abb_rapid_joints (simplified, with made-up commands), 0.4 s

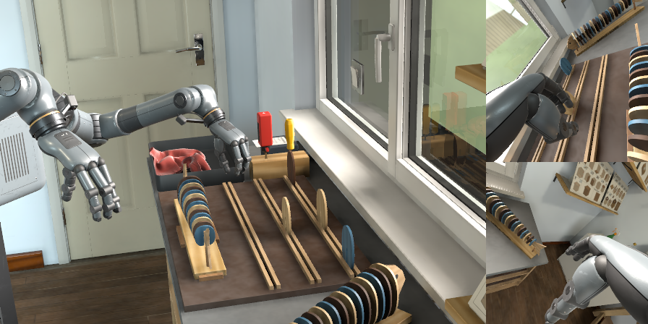R joints 80 61 -42 90 -111 92 -139, 605 -134 1209, 0 0 -100, 100 0 0, 96, tips 17 -13 122, 29 106 123, 6 107 125, -18 107 121. L joints -37 50 49 120 79 -68 -13, 367 568 993, 12 -3 -99, -99 5 -12, 26, tips 17 -25 123, 25 -68 124, 6 -68 125, -13 -41 67. Torso joints 661. Base. Camera 1608 -945 1727, -58 73 -34, 79 61 -5
T_ROB_R: MoveAbsJ [80.2,61.0,-41.9,90.1,-111.0,92.0,-139.1], v10, fine, tool0;
T_ROB_R: g_MoveTo 96.0;
T_ROB_R: Set_thumb [16.8,-12.7,121.9];
T_ROB_R: Set_index [29.1,106.0,123.5];
T_ROB_R: Set_middle [5.6,107.0,124.6];
T_ROB_R: Set_ring [-18.0,106.8,121.1];
T_ROB_L: MoveAbsJ [-36.6,50.4,49.1,120.4,79.3,-68.5,-13.2], v10, fine, tool0;
T_ROB_L: g_MoveTo 26.0;
T_ROB_L: Set_thumb [17.0,-25.3,123.2];
T_ROB_L: Set_index [25.4,-67.9,124.2];
T_ROB_L: Set_middle [5.6,-67.8,124.5];
T_ROB_L: Set_ring [-13.1,-40.6,66.7];
Set_torso [660.8];
Set_base [0.0,0.0,0.0];

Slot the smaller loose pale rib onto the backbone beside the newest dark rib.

T_ROB_R: MoveAbsJ [80.2,61.0,-41.9,90.0,-111.0,92.0,-139.1], v10, fine, tool0;
T_ROB_L: MoveAbsJ [-25.4,58.9,31.0,116.0,48.6,-64.9,26.5], v300, fine, tool0;
T_ROB_L: g_MoveTo 26.2;
T_ROB_L: Set_thumb [16.7,-25.9,123.2];
T_ROB_L: Set_index [25.8,-67.9,124.2];
T_ROB_L: Set_middle [5.6,-67.9,124.5];
T_ROB_L: Set_ring [-13.2,-40.6,66.8];
Set_base [0.0,0.1,0.0];
